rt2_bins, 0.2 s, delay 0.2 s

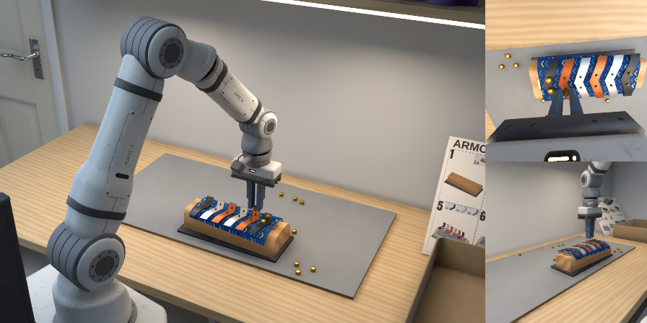R 530 -52 113, 0 0 -100, -18 98 0, 12. Camera -480 -769 896, 70 53 -47, 61 -80 1

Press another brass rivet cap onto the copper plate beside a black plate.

0 128 128 122 128 128 128 255
